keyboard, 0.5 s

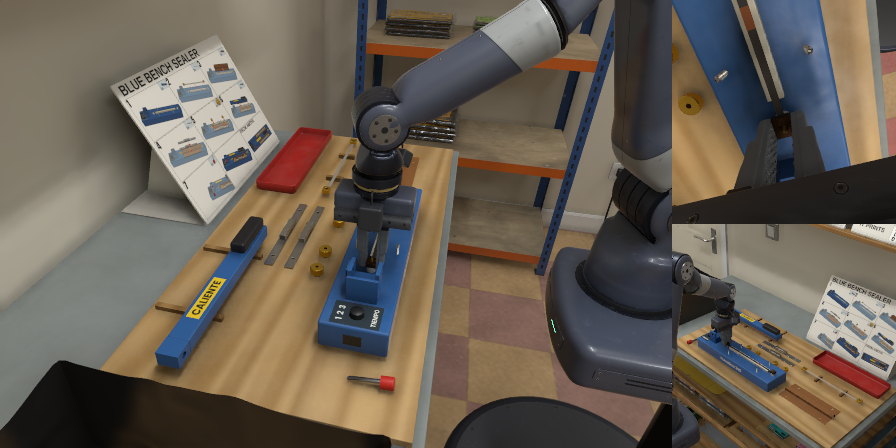R 64 463 624, 1 100 0, 97 -1 -24, 15. Base. Camera 1408, 1 54 84, 100 -2 0

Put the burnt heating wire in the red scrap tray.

> a19 r32 w38 x8 B 0 1 0.1
